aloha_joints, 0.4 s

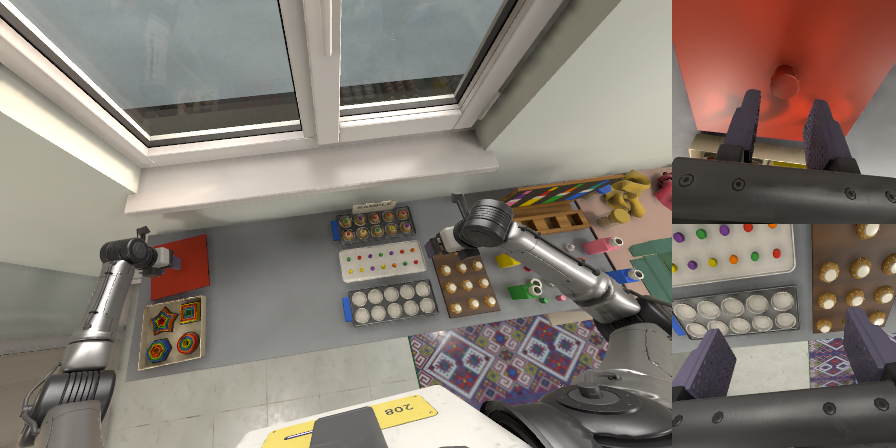R joints 1 60 -19 133 56 -98 46, 320 -340 236, 0 0 -100, 0 -100 0, 94. L joints 20 45 -25 69 50 -78 4, 476 504 64, 0 -1 -100, 5 -100 0, 39. Torso joints 496. Head -12 69. Camera 215 -11 839, 36 -7 -93, -20 -98 0
[0.354, 0.786, -0.444, 1.200, 0.878, -1.358, 0.077, 0.42, 0.025, 1.049, -0.338, 2.315, 0.986, -1.717, 0.798, 1.00, 0.496, -0.202, 1.200]

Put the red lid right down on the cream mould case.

[0.397, 0.759, -0.456, 1.136, 0.858, -1.348, 0.060, 0.42, 0.025, 1.049, -0.337, 2.315, 0.987, -1.716, 0.797, 1.00, 0.496, -0.204, 1.200]
